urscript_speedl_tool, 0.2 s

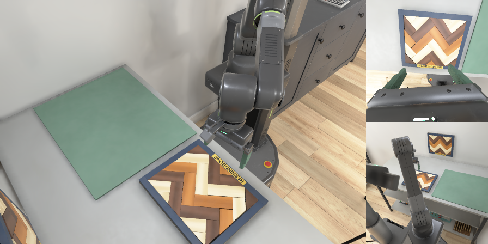R 117 642 465, 0 100 0, -76 0 65, 110. Base. Camera 855, 0 74 67, 100 0 0

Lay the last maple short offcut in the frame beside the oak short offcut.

speedl(in_tool([-0.007, 0.081, -0.050, 0.02, 0.01, 0.55]), a=5)
rq_move(1)
set_base([0.000, 0.000, 0.00])
